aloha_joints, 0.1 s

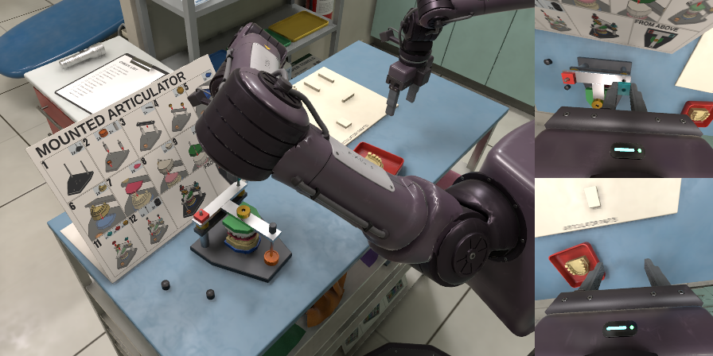R joints 124 21 -124 90 -69 31 140, 529 -121 117, 0 0 -100, 27 -96 0, 73. L joints -26 133 23 107 -67 33 159, 460 347 144, 1 0 -100, 44 -90 0, 21. Torso joints 696. Base. Camera -143 589 791, 62 -32 -72, -44 -90 1
[-0.454, 2.328, 0.403, 1.866, -1.169, 0.572, 2.773, 0.19, 2.166, 0.372, -2.169, 1.576, -1.209, 0.543, 2.440, 0.66, 0.696, 0.000, 0.000, 0.000]

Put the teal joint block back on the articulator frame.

[-0.465, 2.331, 0.401, 1.865, -1.167, 0.570, 2.774, 0.00, 2.166, 0.371, -2.169, 1.576, -1.209, 0.543, 2.440, 0.66, 0.696, 0.000, 0.000, 0.000]
